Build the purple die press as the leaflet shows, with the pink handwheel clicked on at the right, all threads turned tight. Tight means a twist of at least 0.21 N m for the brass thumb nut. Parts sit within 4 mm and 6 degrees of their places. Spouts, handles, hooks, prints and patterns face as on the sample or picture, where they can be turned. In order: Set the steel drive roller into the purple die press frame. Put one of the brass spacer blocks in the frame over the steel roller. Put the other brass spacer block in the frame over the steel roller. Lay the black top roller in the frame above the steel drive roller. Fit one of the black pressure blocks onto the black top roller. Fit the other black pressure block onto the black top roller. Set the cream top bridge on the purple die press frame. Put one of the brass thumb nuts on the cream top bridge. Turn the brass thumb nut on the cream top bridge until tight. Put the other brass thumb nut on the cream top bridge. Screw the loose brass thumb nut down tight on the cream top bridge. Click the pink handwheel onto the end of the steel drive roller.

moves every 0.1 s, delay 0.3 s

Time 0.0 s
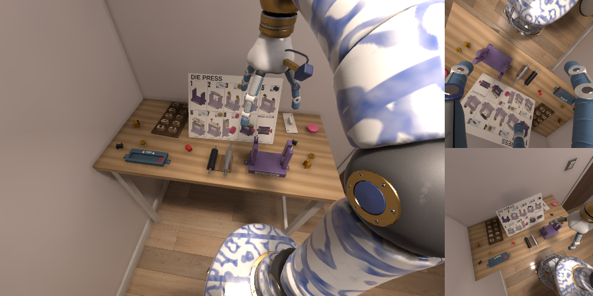C549 R524564342500600500400500506142t500418647i571541647m429541647e539530268

hold
R503505500500501500500t500506500i495497500m505497500
R508514499500504500500t500512500i490494500m510494500
R514524499500513500500t500511500i490494500m510494500
R519532499500524500500t500509499i491495499m509495499
R522537498500533500500t500506500i491495500m509495500
R523538498500539500500t500505500i490495500m510495500
R523538498500541500500t500506500i490494500m510494500
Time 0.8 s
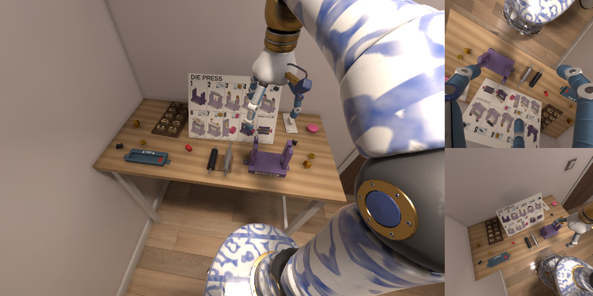C549 R528571342500600500402500520123t500430647i560535647m440535647e540530265

R522538499500541500500t500507500i490494500m510494500
R522538499500541499500t500508500i490494500m510494500
R523539498500542499500t500508500i496498500m504498500
R523538498501541500500t500508500i496498500m504498500
R521535499501538500500t500508500i497498500m503498500
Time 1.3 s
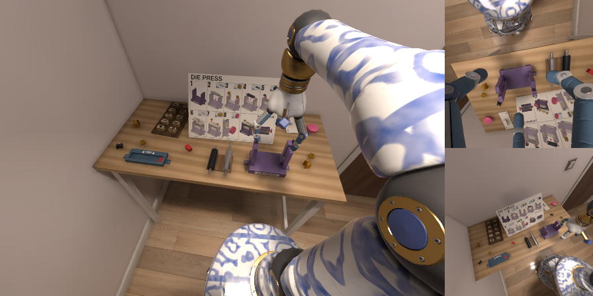C549 R540592341499600500440500580093t500441647i545526647m455526647e541530260

R517529499500530500500t500499500i499499500m501499500
R513522499500519499500t500508499i486492497m514492497
R508513499500509499500t500503500i499499500m501499500
R504505500500503500500t500504500
Rt500501500
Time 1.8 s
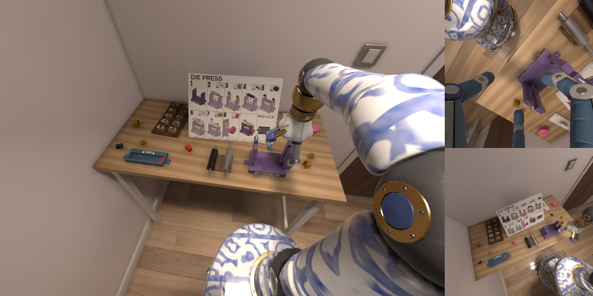C549 R551611341499600500501500600079t500449647i540523647m460523647e542530261

hold
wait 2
R499499500
R500495500e500495499
R500487500e500487499
R500479500e500481499
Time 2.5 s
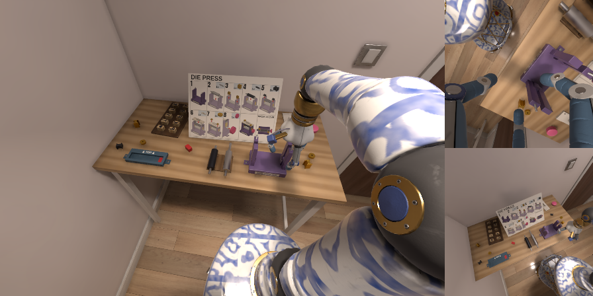C549 R553613341500600500507500600074t500455646i539522647m461522647e542530263

R500474500e500479498
R500475500e500479499
R500479499e500479499
R500480500e500479500
R500480500e500479500
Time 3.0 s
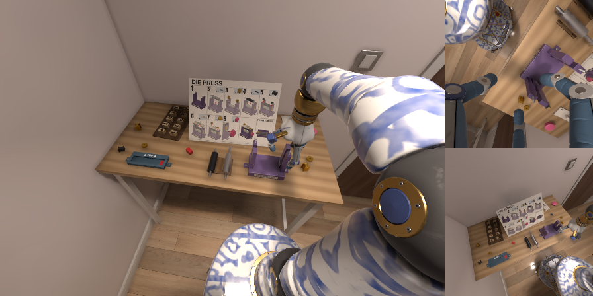C549 R552611341500600500506500600074t500455646i539522647m461522647e542530262

R500480500e500479500
R500483500e500479501
R500490500e500484502
hold
hold
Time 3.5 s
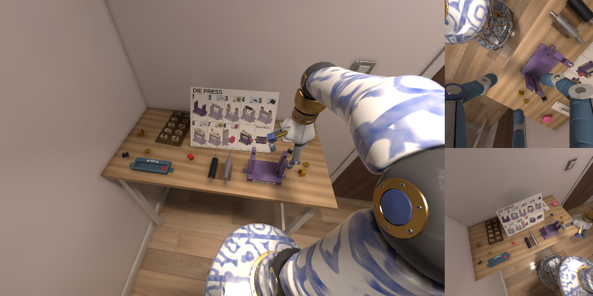C549 R552611341500600500506500600074t500455646i539522647m461522647e542530262

hold
hold
hold
B501503500
B503509499
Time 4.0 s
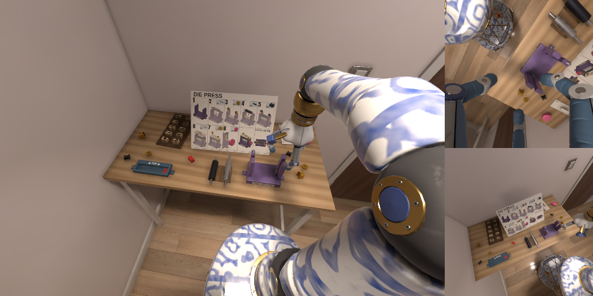C549 R552613341500600500506500600074t500455646i539522647m461522647e542530263

B505519497
B508528496
B510537495
B513544494
B515550493
B516555493
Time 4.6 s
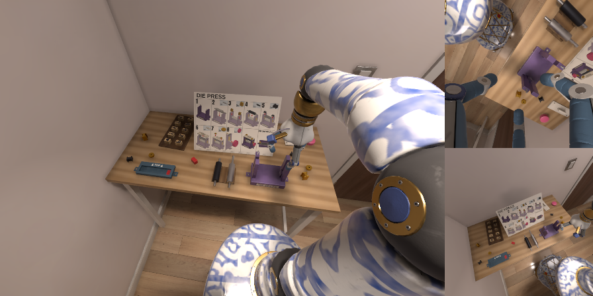C549 R552613341500600500506500600074t500455646i539522647m461522647e542530263

B516558493
B517560492
B518560492
B517559492
B516556492
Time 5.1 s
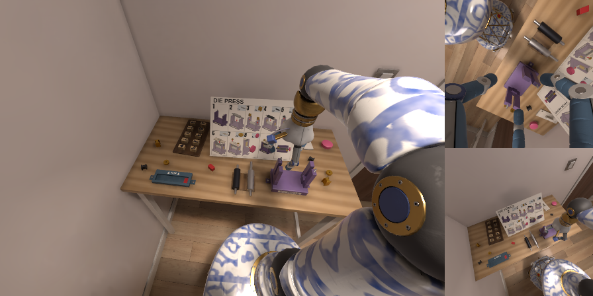C549 R552613341500600500506500600074t500455646i539522647m461522647e542530263

B515551493
B513546494
B511538495
B509530496
B506521497
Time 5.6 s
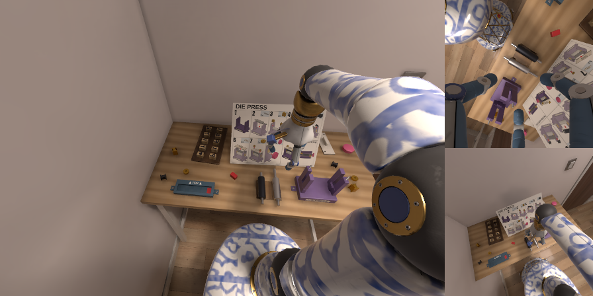C549 R552613341500600500506500600074t500455646i539522647m461522647e542530263

B503512498
hold
hold
hold
hold
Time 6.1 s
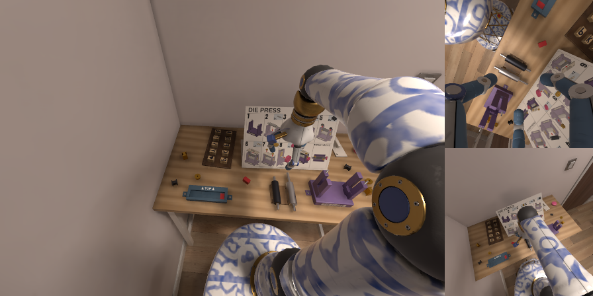C549 R552613341500600500506500600074t500455646i539522647m461522647e542530262

hold
hold
R506508500500502500500
R511518499500506500500
R518529499500517500500
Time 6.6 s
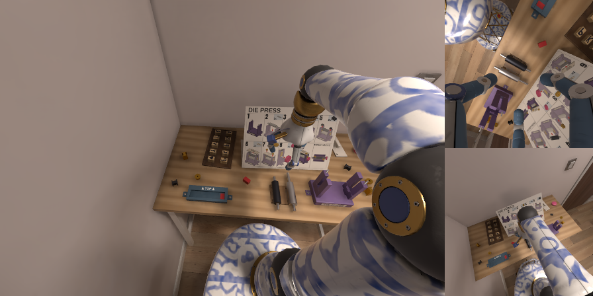C549 R552613341500600500506500600074t500455646i539522647m461522647e542530262

R523536499500528500500
R525540499500536500500
R525541499500541500500
R524541498500542499500
R524541498500542499500
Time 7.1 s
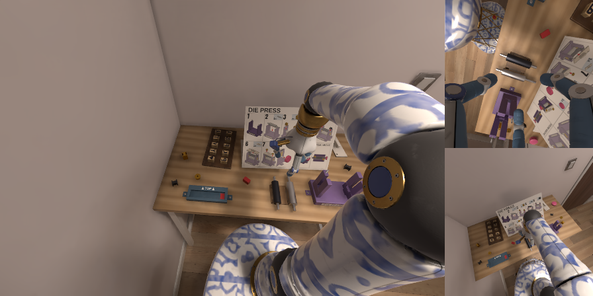C549 R558622341500600500524500597074t500455646i539522647m461522647e542530268

R524541499501542499500
R523542499501542499500
R521541499500540500500
R517537499500536500500
R512530499501526499500
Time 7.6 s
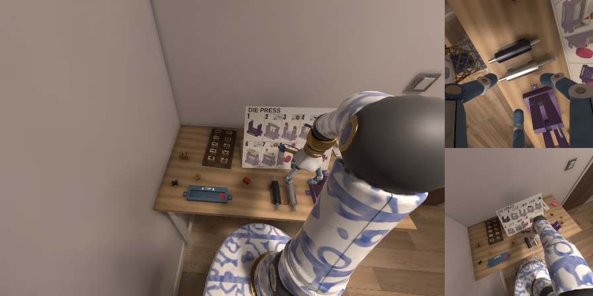C549 R571644340500600499584501554074t500455646i539522647m461522647e545533283

R506522499501514499500
R502511499500505500500
R501503500500501500500
hold
hold
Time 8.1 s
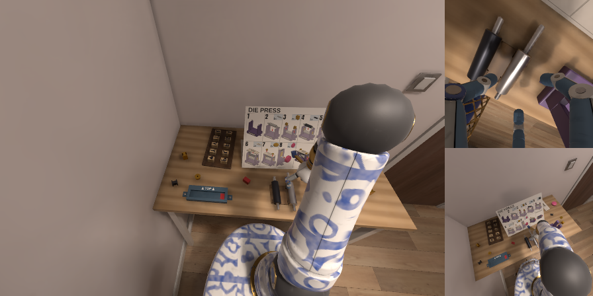C549 R580665339500600500600500494074t500455646i539522647m461522647e548540298

R500508501
R501518501501500500500
R501525501
R500527500
R500523500
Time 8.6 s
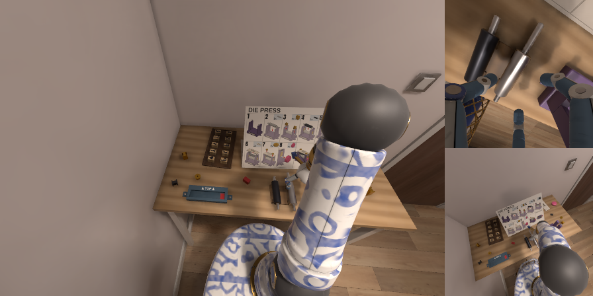C549 R581667340500600500600500493074t500455646i539522647m461522647e548541300

R500516500
R500507500
hold
hold
R500499502
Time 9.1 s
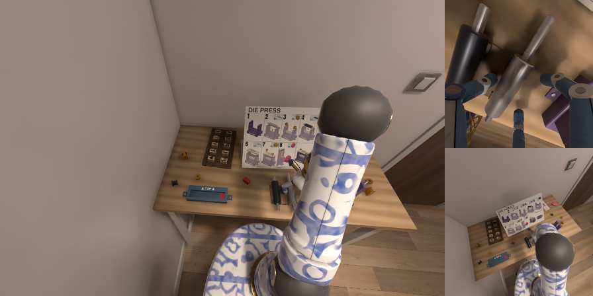C549 R581679340500600500600500493074t500455646i539522647m461522647e552547308

R500498503500501499500t500503500i497499500m503499500
Rt500505500i495498500m505498500
Rt500505500
Rt500505500i495497500m505497500
Rt500499500i495497500m505497500
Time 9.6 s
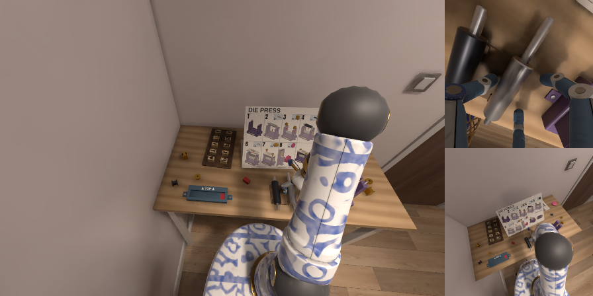C549 R581679340500600501600500493073t500456646i538522647m461522647e552547309

Rt500499500i495497500m505497500
Ri495497500m505497500
Ri495497500m505497500
Ri495497500m505497500
Ri495497500m505497500
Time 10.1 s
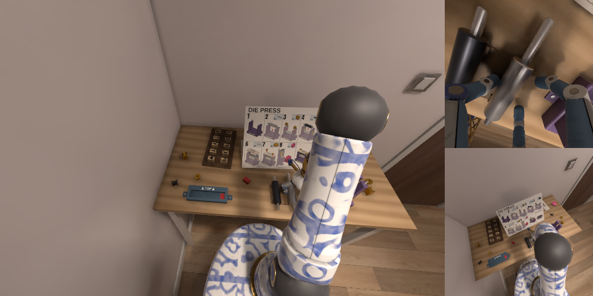C549 R581679340501600501600499492059t500458647i530518647m470518647e552547309

Ri495497500m505497500
Ri495497500m505497500
Ri495497500m505497500
Ri495497500m505497500
Ri495497500m505497500
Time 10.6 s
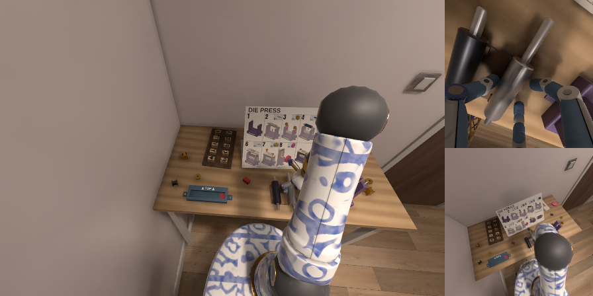C549 R581679340501600501600499492047t500458647i523513647m477513647e552547309

Ri495497500m505497500
Ri495497500m505497500
Ri495497500m505497500
Ri495497499m505497499
Ri495497499m505497499
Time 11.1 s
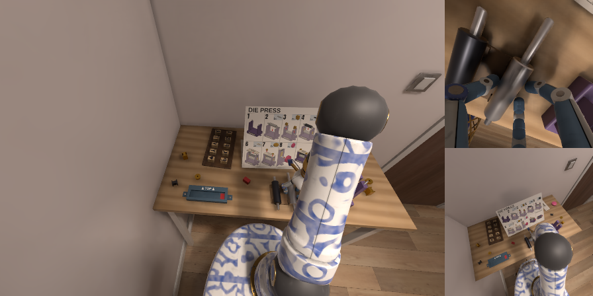C549 R581679340501600501600499492037t500458647i516510647m484510647e552547309

Ri495497500m505497500
Ri496497500
Ri496497500m504497500
Rt500501500i498499499m502499499
Rt500514497i484491489m516491489
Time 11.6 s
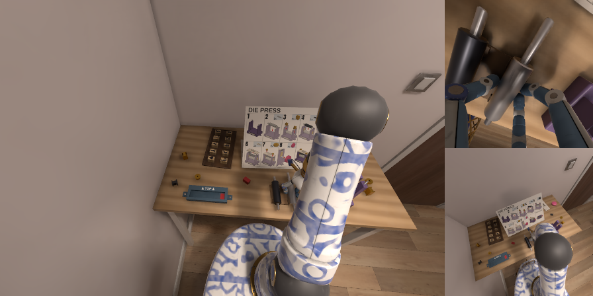C549 R581679340501600501600499492025t500458647i508505647m492505647e552547309

Rt500527492i472484476m528484476
Rt500534486i466480465m534480465
Ri467481466m533481466
Ri466481467m534481467
hold
Rt500532487
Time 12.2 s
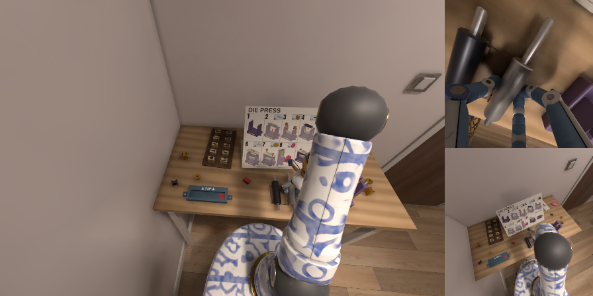C549 R581679340501600500600499492017t500462646i505503645m495503645e552547309

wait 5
R500497500
hold
hold
hold
R500488499
R500477499
R501464500500505501500m534480466
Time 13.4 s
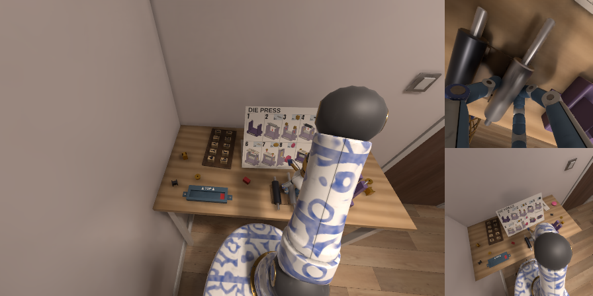C549 R581679340501600500600499492017t500462646i505503645m495503645e552547309

R502452500500513501500
R505444500500524501500
R509442499499534501500
R517442499499540501500
R524447498499540501500
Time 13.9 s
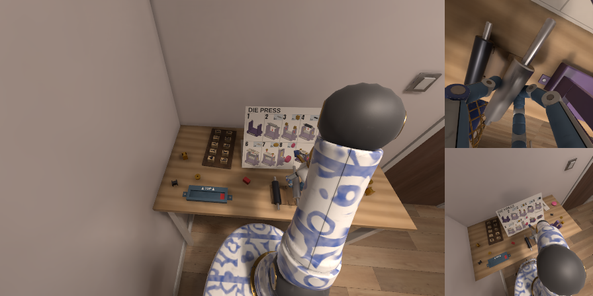C549 R582663340500600501598500480017t500462646i505503645m495503645e547540299

R535456497499540501500
R545467497499541501500
R552484496499541500500
R554498496499540500500
R549511496499536500500
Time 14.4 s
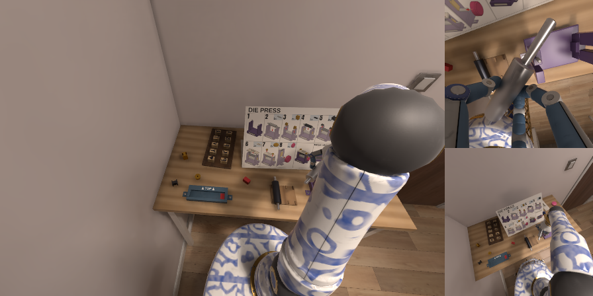C549 R595636339499600500560501420017t500462646i505503645m495503646e545535287

R540518496499530500500
R525521497500520500500
R512518499501511499500
R503510500
hold
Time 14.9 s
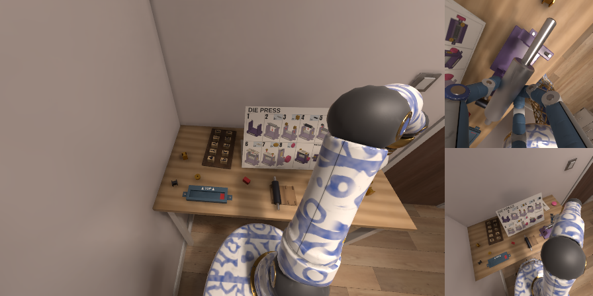C549 R619640337498600498499498400017t500462646i505503645m495503645e553543303

hold
R500497499500500500500
hold
hold
R498502498501500500500
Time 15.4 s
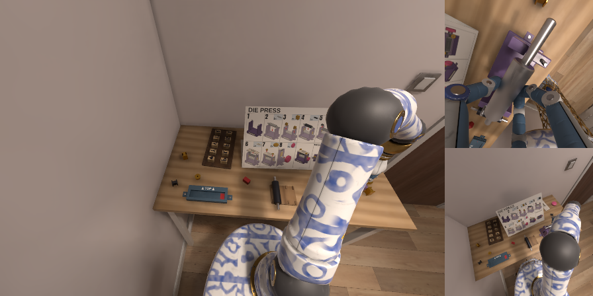C549 R621644337498600499493499400017t500462646i505503645m495503646e555546306

R497507497502500500500
R498511498
R500514499
R500519500
R500524500
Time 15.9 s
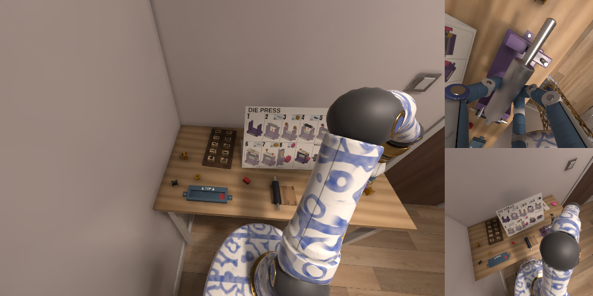C549 R620647336498600500493500400017t500462646i505503645m495503646e556546306

R500526499
R499525500
R500520500
R500516500
R500510500
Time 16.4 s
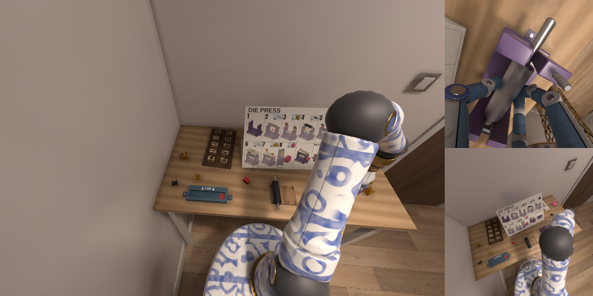C549 R620660336498600500493499400017t500462646i505503645m495503645e559550311

R499506499
hold
hold
R500499500
hold
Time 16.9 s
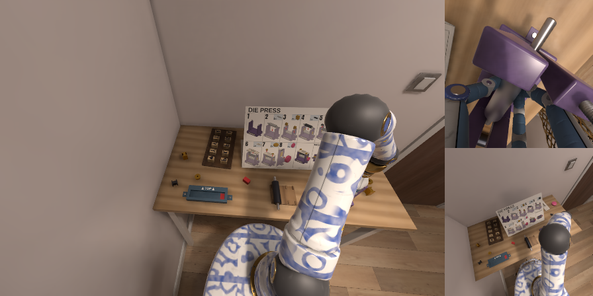C549 R620667336498600500493500400017t500462646i505503645m495503645e561554314

R500501500i467481467m533481467
Rt500524492i479488481m521488481
Rt500508498i508504497m493504497
Rt500497500i529516501m472516501
Rt500495501i531516502m470516502
R500499499t500495501i526514502m474514502
Ri511506501m488506501
Ri503502500m496502500
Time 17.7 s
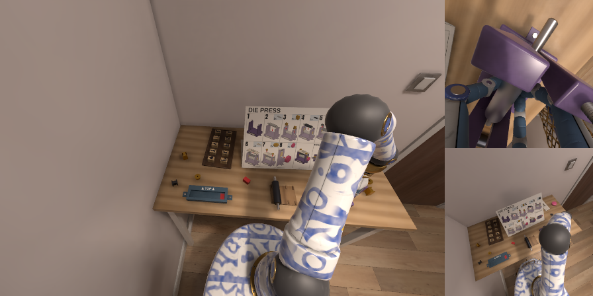C549 R620668337498600500493500400029t500462646i513508644m488509644e562554314

Rt500501500
Rt500501500
hold
hold
hold
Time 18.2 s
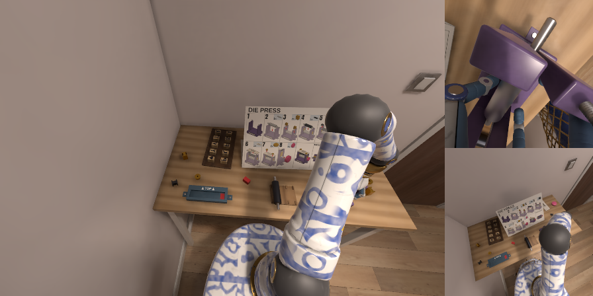C549 R621668336498600500493500400068t500458647i536521646m464521647e562554314

hold
R500500500
hold
hold
R500500500
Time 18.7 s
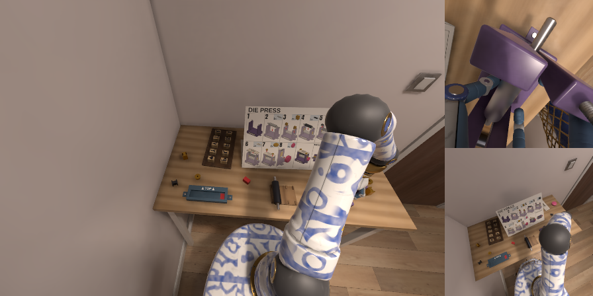C549 R621668336498600500493500400067t500459647i536521646m464521646e562554314

R500495500
R500485500
R500475500
R499468500
R500465500t500501500i499499500m501500500
R500463499t500509498i489494498m511494498
R507464495499499500500t500502500i498499500m502499500
